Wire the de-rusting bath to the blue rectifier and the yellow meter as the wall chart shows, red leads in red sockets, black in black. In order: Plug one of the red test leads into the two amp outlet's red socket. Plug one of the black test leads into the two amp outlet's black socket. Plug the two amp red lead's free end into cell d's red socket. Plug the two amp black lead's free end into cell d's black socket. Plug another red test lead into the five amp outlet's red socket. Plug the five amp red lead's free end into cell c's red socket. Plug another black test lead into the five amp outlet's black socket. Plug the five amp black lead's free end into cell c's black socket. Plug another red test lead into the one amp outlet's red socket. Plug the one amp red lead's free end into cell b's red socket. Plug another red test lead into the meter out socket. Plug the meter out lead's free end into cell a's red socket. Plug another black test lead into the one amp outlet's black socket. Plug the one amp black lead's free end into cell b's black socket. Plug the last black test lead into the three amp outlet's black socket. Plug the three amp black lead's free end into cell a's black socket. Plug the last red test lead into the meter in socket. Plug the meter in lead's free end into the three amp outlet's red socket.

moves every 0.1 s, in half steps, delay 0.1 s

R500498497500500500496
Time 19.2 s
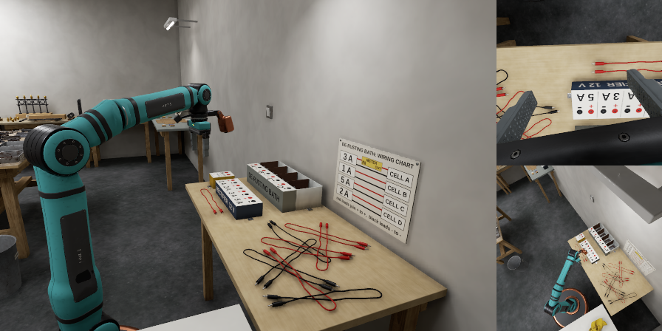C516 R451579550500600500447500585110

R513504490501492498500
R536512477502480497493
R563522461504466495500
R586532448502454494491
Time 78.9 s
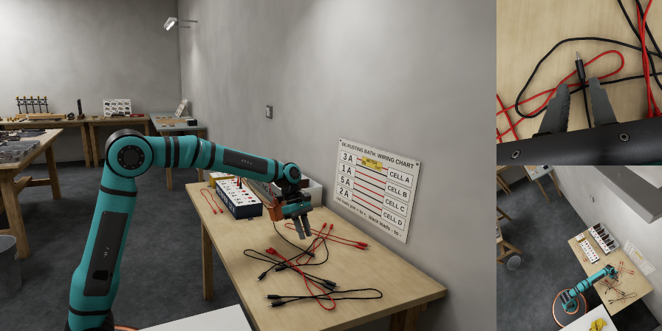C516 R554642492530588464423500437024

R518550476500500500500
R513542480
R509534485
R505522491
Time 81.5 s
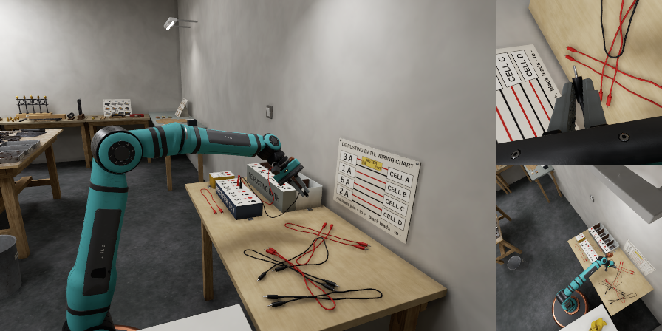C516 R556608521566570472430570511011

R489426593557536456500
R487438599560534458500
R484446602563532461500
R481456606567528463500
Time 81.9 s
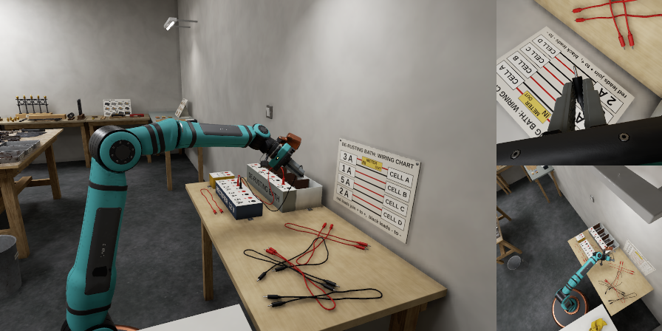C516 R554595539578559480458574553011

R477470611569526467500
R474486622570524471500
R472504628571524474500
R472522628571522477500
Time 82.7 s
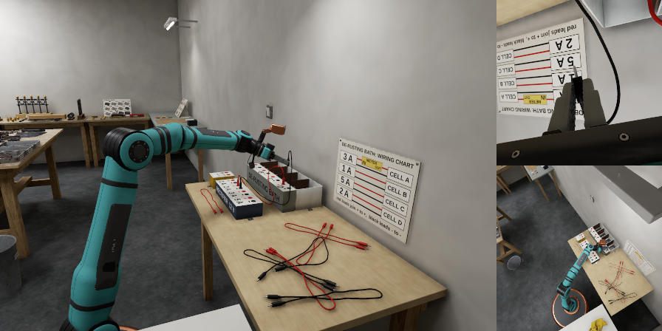C516 R546599583591541498498510599011

R518590519515502497500
R518574503
R513554500
R507530498
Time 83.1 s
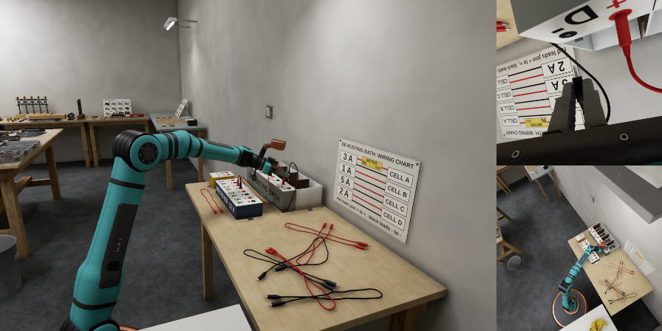C516 R549615587592538501499500600011

hold
R500498497502500501500
R500496497
hold
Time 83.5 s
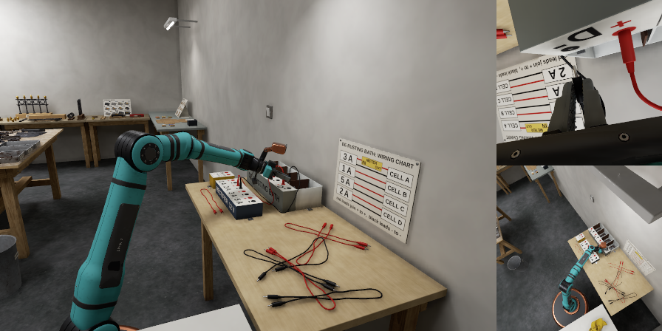C516 R550618587592539501499500600011

hold
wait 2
R499496494
hold
hold
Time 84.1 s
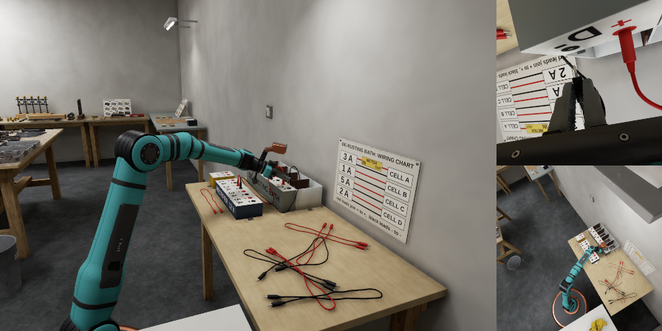C516 R550618587592539501499500600011

R500496497
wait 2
R498506499
R497514500499500502500
R497518500
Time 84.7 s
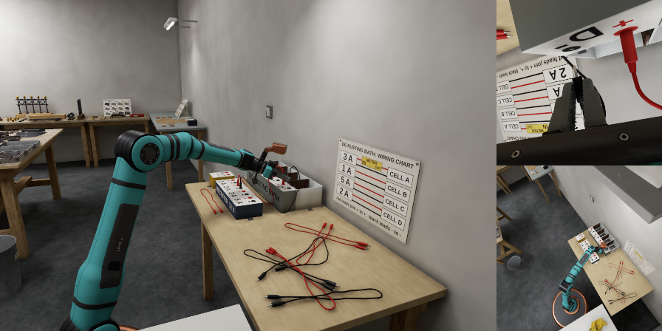C516 R550620587592539501499500600011

R498516499
R500514497
R500512497
R500508497
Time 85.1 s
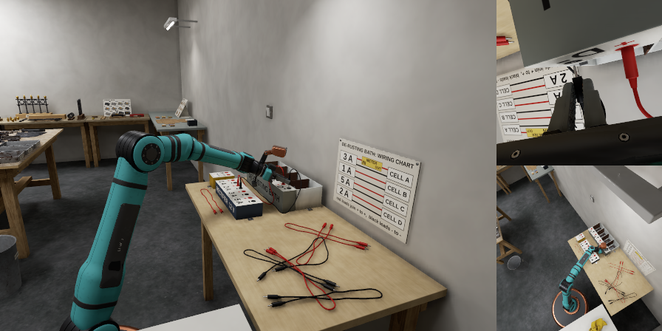C516 R550623587592540501499500600011

R500506497
hold
hold
R498496499
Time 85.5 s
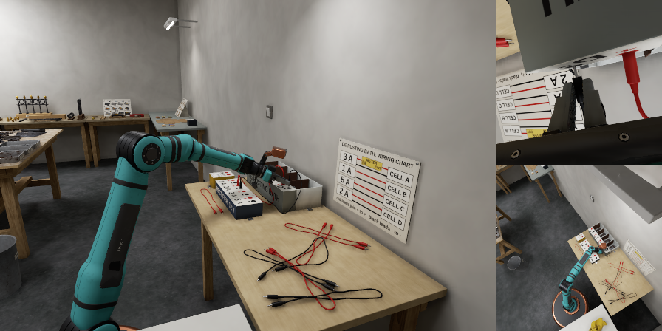C516 R550624587592539501499500600011

R498490499
hold
R498490496
hold
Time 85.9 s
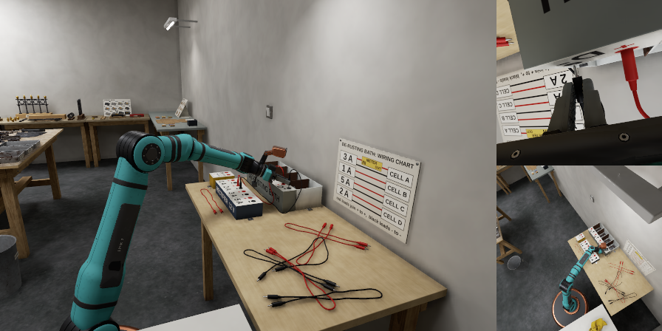C516 R550623587592540500499500600011

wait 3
R497496498
hold
R497498498
hold
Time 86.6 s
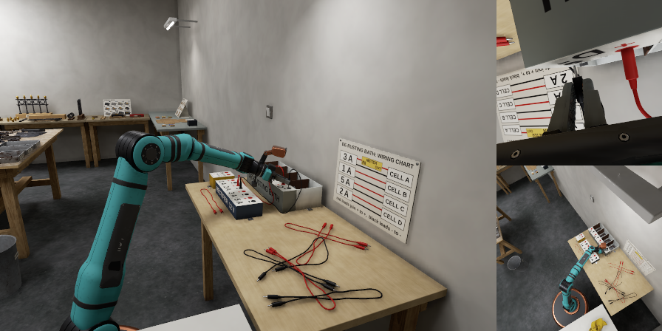C516 R550622587592540501499500600011

R500502497
R500504497
R500506497
R500504497
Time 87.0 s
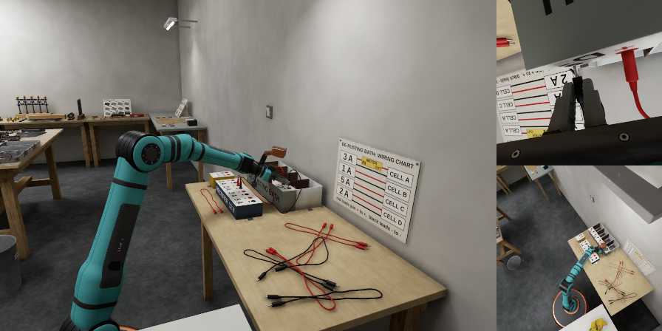C516 R549623587592540501499500600011

hold
hold
R500498497
R500492497
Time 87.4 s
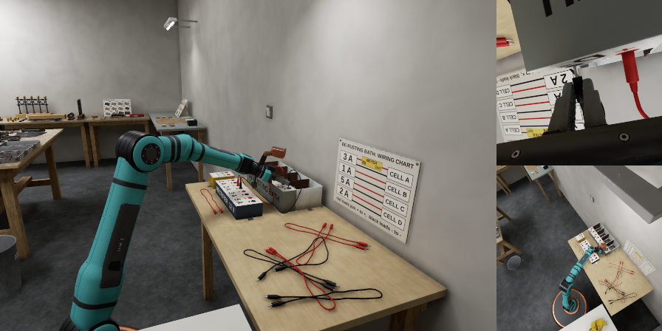C516 R549623587592539501499500600011

hold
hold
R498494499
hold
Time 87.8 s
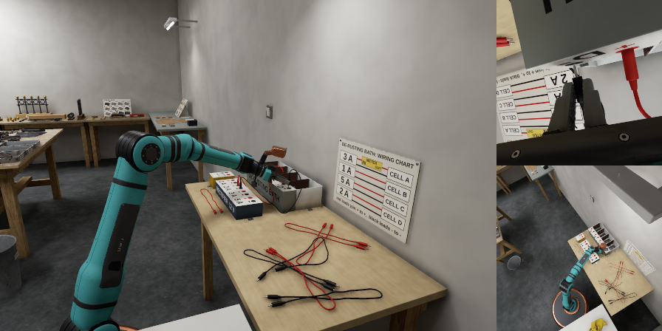C516 R550623587592540500499500600011

hold
R502496497
R505496496
R505498496
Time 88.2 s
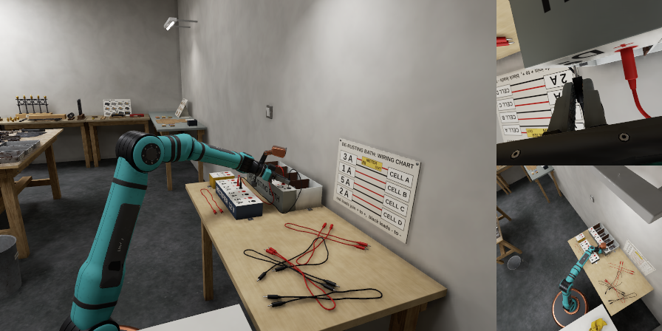C516 R550622587592540500499500600011

hold
R500500497
R500502497
R500504497
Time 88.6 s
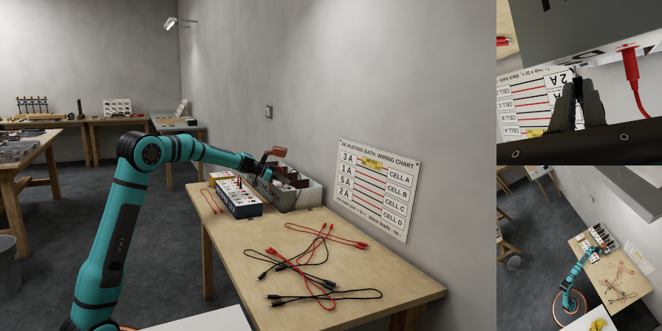C516 R550623587592540501499500600011

R500506497
hold
hold
hold
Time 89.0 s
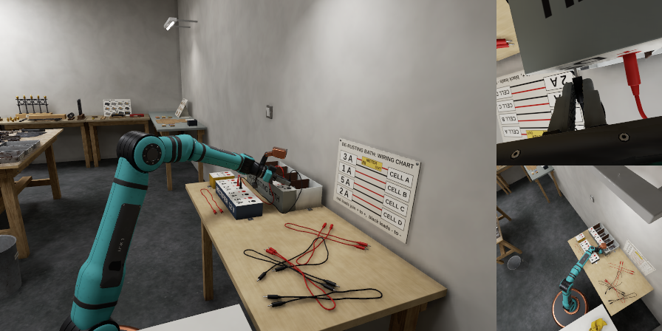C516 R550624587592540501499500600011

R500506497
R500512497
R500520497
R500524497
R500524497
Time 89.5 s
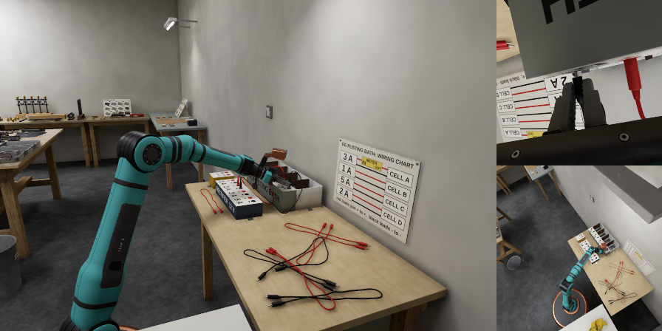C516 R550625587592539501499500600011

R501524498
R501522498
R501514498
R501506498
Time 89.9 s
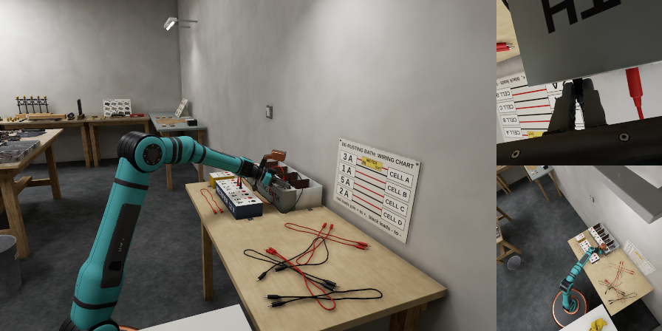C516 R550627587593538501499500600011

R501498498
R501496498
R501494498
hold
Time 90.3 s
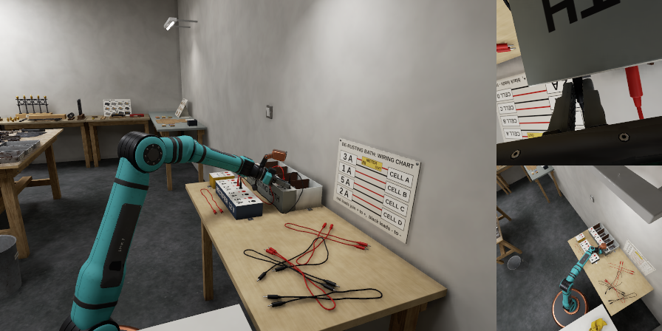C516 R550627587592540500500501600011

hold
R501496498501498498513
R497496498
R477490497
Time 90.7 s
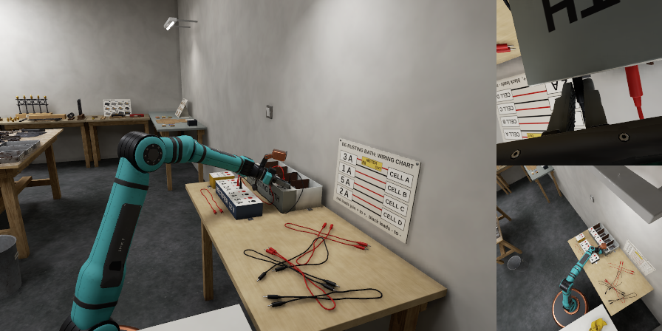C516 R550627587592540501499500600022

R454480497504502501500
R440450496518508506500
R444420494534516511500
R459396494551526519500
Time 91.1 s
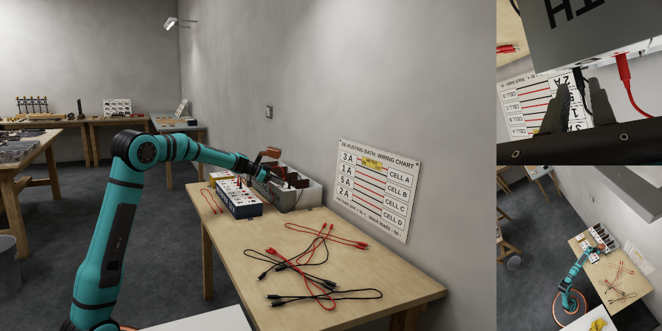C516 R541619587591542501504490599024

R476390492560532524500
R498406480564536529500
R515432464563538533500
R537470443557542537500
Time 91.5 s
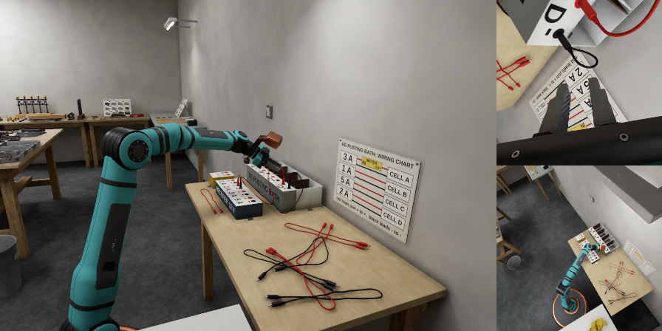C516 R539603585583555501526459588024

R555504426553544539500
R567532413549548541500
R572544407548548542500
R575548404547550544500
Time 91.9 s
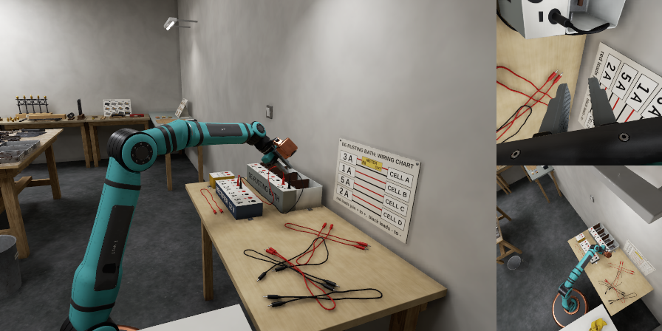C516 R549605571567574502560444557024

R575550404547550544500
R575550406547550544500
R574550408545550543500
R575548409547548541500
